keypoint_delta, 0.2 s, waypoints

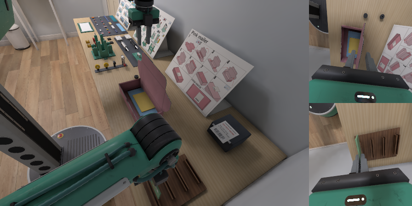R 16 438 123, 1 100 -1, 90 0 44, 3. L -32 276 614, -1 100 0, 89 1 45, 30. Base. Camera 569, 4 74 68, 100 -5 0

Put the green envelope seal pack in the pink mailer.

R450492607537500521529494517 L499500501502500499502500499 B500500500
